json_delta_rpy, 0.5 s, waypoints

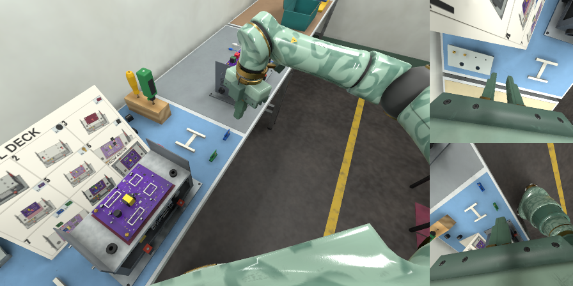R 483 -179 245, 2 10 -99, -89 -45 -6, 0. L 293 509 157, 1 -1 -100, -68 -73 -1, 22. Base. Camera 113 -18 646, 58 -14 -80, -24 -97 0

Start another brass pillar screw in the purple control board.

{"right": {"position": {"x": 0.7, "y": -0.1, "z": -0.3}}, "left": {"position": {"x": 46.9, "y": 69.0, "z": -57.2}, "rotation": {"roll": -0.1, "pitch": 0.1, "yaw": 21.4}, "grip": 0.21}, "base": {"forward": 0.3, "left": -0.2, "turn_left": 0.0}}
